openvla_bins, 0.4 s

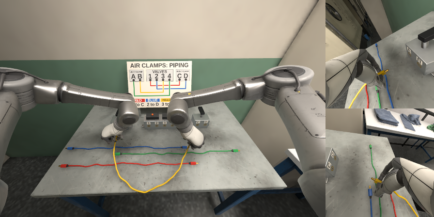R 139 166 573, -8 54 84, 84 49 -24, 0, tips 18 41 122, 19 64 122, 7 49 68, -11 46 60. L -249 167 608, 0 71 70, 99 -11 11, 0, tips 18 -39 121, 19 -62 122, 7 -48 68, -11 -47 60. Base. Camera 579, 0 -78 -63

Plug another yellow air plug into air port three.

118 124 134 131 121 119 1 128 128 128 128 128 128 128 128 128 128 128 128 129 133 149 122 137 138 0 128 127 129 128 128 128 128 128 128 128 128 128 128 128 128
